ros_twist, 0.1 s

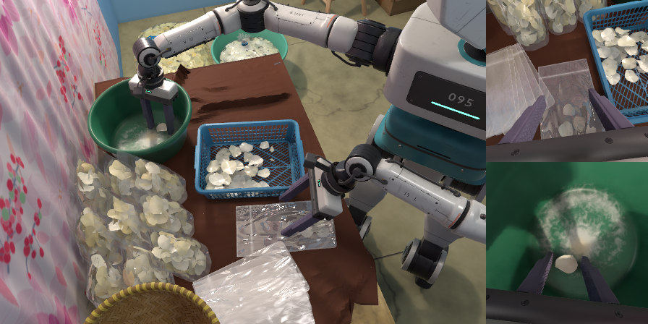R 336 -725 27, 14 2 -99, 18 -98 0, 56. L 435 -244 73, 30 -49 -82, -86 -52 0, 85. Camera 892 -31 999, -47 -34 -81, -52 85 -5

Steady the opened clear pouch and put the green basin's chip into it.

right_twist: {linear: {x: -0.003, y: 0.003, z: -0.032}, angular: {x: 0.00, y: 0.00, z: 0.00}}
right_gripper: {position: 0.056}
left_twist: {linear: {x: 0.000, y: 0.000, z: 0.000}, angular: {x: 0.00, y: 0.00, z: 0.00}}
left_gripper: {position: 0.085}
